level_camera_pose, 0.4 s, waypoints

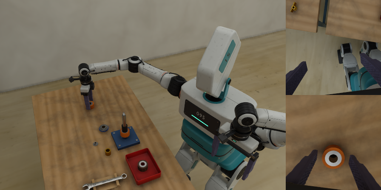R -342 1097 1278, 0 100 0, 5 0 100, 76. L 327 829 611, 0 100 0, -65 0 76, 128. Base. Camera 1129, 0 63 78, 100 0 0
R414774570500600500505500600076 L582707403500600500435500576128 B500500500

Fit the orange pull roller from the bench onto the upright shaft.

R414778569500600500505500600047
